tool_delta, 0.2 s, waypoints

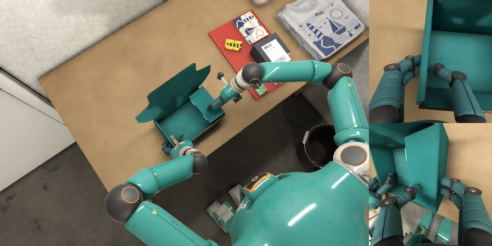R 122 1032 340, -46 86 -21, 65 49 58, 39, tips 0 -28 145, 12 28 147, -12 27 147. L -49 1077 202, -39 80 46, 77 0 64, 4, tips 0 2 143, 12 -19 146, -12 -19 146. Base. Camera 1112, 0 97 25, 100 0 0

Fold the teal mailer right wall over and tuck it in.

R500499503496502499498t500500500i500500500m500498499 L493500507501499500496t500489494i500513496m500515496 B500500500
